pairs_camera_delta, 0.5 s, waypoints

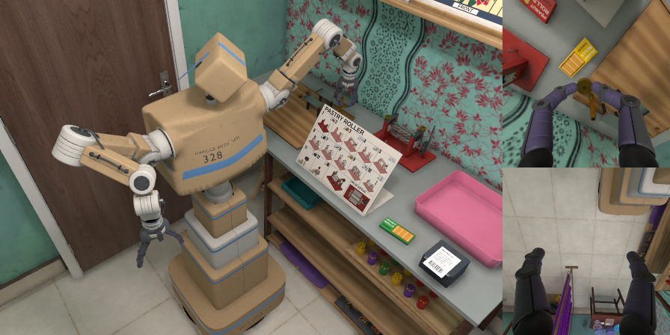R -287 268 1337, 1 72 69, 80 -43 43, 126, tips 0 -74 146, 0 74 147. L 437 -298 1968, 2 72 69, -97 -15 19, 19, tips 0 16 146, 0 -21 146. Base. Camera 1345, -2 -72 -69

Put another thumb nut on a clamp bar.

R: position x=+0 y=+0 z=+0 | L: position x=+29 y=-1 z=-14 rotation rx=+0.0 ry=-11.5 rz=-11.9 grip=-15 thumb thumb_x=+0 thumb_y=-12 thumb_z=-5 index index_x=+0 index_y=+20 index_z=-7 | base forward=+0 left=+0 turn_left=+0.0
